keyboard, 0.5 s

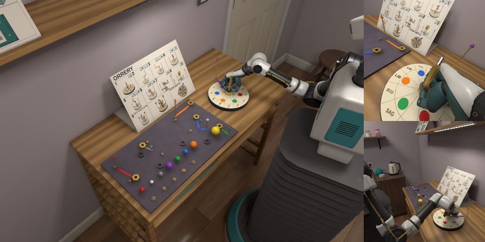R 254 1058 1162, -17 93 -33, -88 0 47, 13, tips 17 27 107, 18 65 108, 6 45 64, -10 43 57, -21 41 52. Base. Camera 1902, 0 75 67, 100 0 0

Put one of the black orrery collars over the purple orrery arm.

> z2 thumb 0 -7 3 index -1 7 2 little -1 0 0
